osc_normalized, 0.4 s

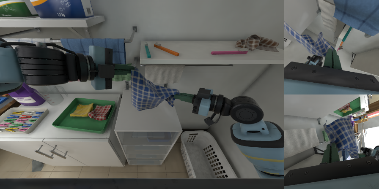R 455 -157 1106, 55 80 -24, -82 57 0, 2. L 451 42 1236, 55 -77 -32, 35 -14 93, 2. Base. Head 0 43. Camera 152 0 1397, 73 0 -68, 0 -100 0

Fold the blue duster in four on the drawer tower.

[0.012, 0.022, -0.159, 0.000, 0.000, 0.000, 1.00, -0.010, -0.100, 0.114, 0.226, -0.130, 0.010, 0.99, 0.000, 0.000, 0.000, 0.000, 0.000]
